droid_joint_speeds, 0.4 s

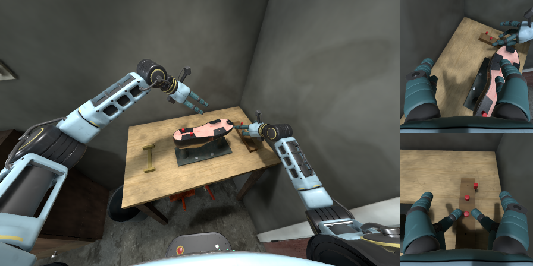R joints 11 29 -5 97 36 -55 83, 611 -299 70, 74 18 -64, 24 -97 0, 112, tips 19 -66 131, 19 66 131, -19 17 131, -19 -17 131. L joints 77 23 -65 80 -105 65 -90, 619 -17 254, 40 -53 -75, -80 -60 0, 112, tips 19 66 131, 19 -66 131, -19 -66 131, -19 66 131. Torso joints 701. Base. Head -5 49. Camera 132 -7 599, 66 -5 -75, -8 -100 0

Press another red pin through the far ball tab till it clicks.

[-0.02, -0.02, -0.01, -0.06, -0.01, 0.07, -0.04, 0.00, 0.000, 0.000, 0.000, 0.000, 0.000, 0.000, 0.000, 0.000, 0.000, 0.000, 0.000, 0.000, 0.00, 0.00, 0.00, 0.00, 0.00, 0.00, 0.00, 0.00, 0.000, 0.000, 0.000, 0.000, 0.000, 0.000, 0.000, 0.000, 0.000, 0.000, 0.000, 0.000, 0.000, 0.000, 0.000, 0.000, 0.00, 0.00]
